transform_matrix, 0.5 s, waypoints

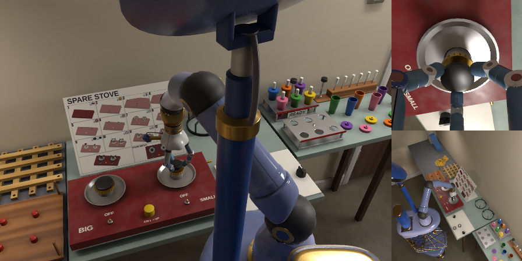R 431 289 119, -1 0 -100, 89 -45 -1, 38, tips 0 -26 146, 24 14 146, -24 14 146. Base. Camera -416 198 948, 78 2 -63, 2 -100 -1
matrix: 0.453 0.892 -0.012 0.431 0.892 -0.453 -0.001 0.289 -0.007 -0.010 -1.000 0.119; gripper: 0.038; thumb: 0.000 -0.026 0.146; index: 0.024 0.014 0.146; middle: -0.024 0.014 0.146
base: 0.000 0.000 0.000

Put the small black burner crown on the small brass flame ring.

matrix: 0.453 0.892 -0.010 0.432 0.892 -0.453 0.000 0.288 -0.004 -0.009 -1.000 0.108; gripper: 0.024; thumb: 0.000 -0.018 0.143; index: 0.014 0.008 0.142; middle: -0.014 0.008 0.142
